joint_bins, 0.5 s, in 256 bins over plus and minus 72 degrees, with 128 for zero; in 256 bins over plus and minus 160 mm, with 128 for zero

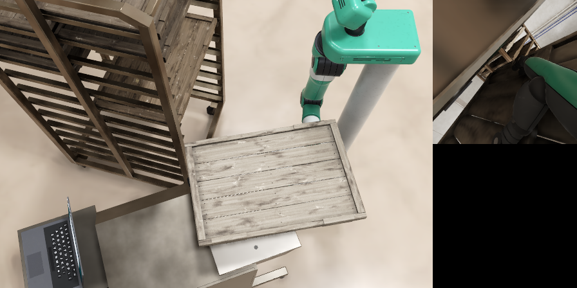R joints -86 -16 124 -87 -47 -27, 334 409 1116, 96 0 26, 1 100 -5, 119, tips 21 -44 130, 30 160 130, 6 161 131. Camera 434 1003 2758, 5 -43 -90, -100 -4 -4

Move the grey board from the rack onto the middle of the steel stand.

145 111 132 125 171 146 254 128 128 128 128 128 128 128 128 128
